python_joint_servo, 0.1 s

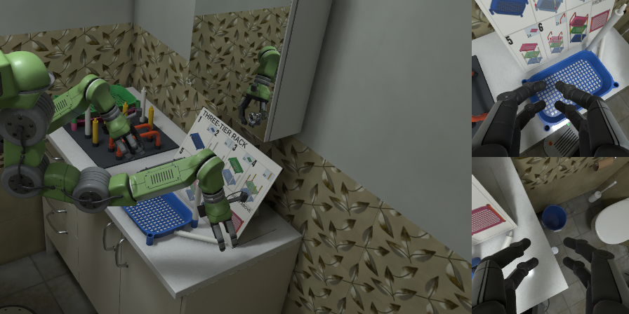R joints 46 -4 68 52 38 -120 119, 434 -588 125, 18 -27 -95, -59 -80 11, 51, tips 18 -39 147, 18 29 147, -18 29 147, -18 -29 147. L joints -40 -6 60 74 142 118 -132, 485 -155 181, 38 -37 -85, -68 -73 1, 13, tips 19 15 147, 18 -15 146, -18 -15 146, -18 15 147. Torso joints 747. Base. Camera -521 -1215 1142, 70 47 -54, 62 -77 14
right.servo_j([0.808, -0.076, 1.187, 0.914, 0.661, -2.095, 2.073])
right.gripper.move(0.051)
right.move_thumb(0.018, -0.039, 0.147)
right.move_index(0.018, 0.029, 0.147)
right.move_middle(-0.018, 0.029, 0.147)
right.move_ring(-0.018, -0.029, 0.147)
left.servo_j([-0.700, -0.106, 1.043, 1.298, 2.484, 2.058, -2.301])
left.gripper.move(0.013)
left.move_thumb(0.019, 0.015, 0.147)
left.move_index(0.018, -0.015, 0.146)
left.move_middle(-0.018, -0.015, 0.146)
left.move_ring(-0.018, 0.015, 0.147)
torso.move(0.747)
base.move(0.000, 0.000, 0.000)

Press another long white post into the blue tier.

right.servo_j([0.776, -0.048, 1.196, 0.852, 0.676, -2.124, 2.176])
right.gripper.move(0.036)
right.move_thumb(0.018, -0.026, 0.146)
right.move_index(0.018, 0.024, 0.146)
right.move_middle(-0.018, 0.024, 0.146)
right.move_ring(-0.018, -0.024, 0.146)
left.servo_j([-0.607, -0.082, 1.056, 1.272, 2.464, 2.080, -2.326])
left.gripper.move(0.016)
left.move_thumb(0.019, 0.016, 0.147)
left.move_index(0.018, -0.016, 0.147)
left.move_middle(-0.018, -0.016, 0.146)
left.move_ring(-0.018, 0.016, 0.147)
